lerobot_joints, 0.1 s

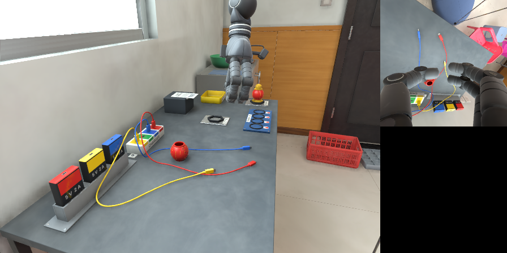R joints 83 60 -103 128 -59 -5 42, 553 -204 184, 0 35 -94, -37 87 32, 17, tips 0 -21 158, 15 19 160, -15 19 160. Torso joints 862. Base. Camera 456 440 397, 31 -86 -40, -95 -32 -3
{"j1.pos": 83.2, "j2.pos": 59.6, "j3.pos": -102.6, "j4.pos": 127.6, "j5.pos": -58.9, "j6.pos": -5.4, "j7.pos": 41.8, "grip.pos": 11, "thumb_x.pos": 0.0, "thumb_y.pos": -20.7, "thumb_z.pos": 158.2, "index_x.pos": 15.2, "index_y.pos": 18.6, "index_z.pos": 159.9, "middle_x.pos": -15.2, "middle_y.pos": 19.2, "middle_z.pos": 160.0, "t1.pos": 862.0, "forward.pos": 0.0, "left.pos": 0.0, "turn_left.pos": 0.0}

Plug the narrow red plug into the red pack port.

{"j1.pos": 85.1, "j2.pos": 52.1, "j3.pos": -107.8, "j4.pos": 132.6, "j5.pos": -65.0, "j6.pos": -14.2, "j7.pos": 57.8, "grip.pos": 12, "thumb_x.pos": 0.0, "thumb_y.pos": -20.6, "thumb_z.pos": 158.2, "index_x.pos": 15.2, "index_y.pos": 18.6, "index_z.pos": 160.0, "middle_x.pos": -15.2, "middle_y.pos": 19.4, "middle_z.pos": 160.0, "t1.pos": 864.5, "forward.pos": -0.1, "left.pos": 0.0, "turn_left.pos": 0.0}
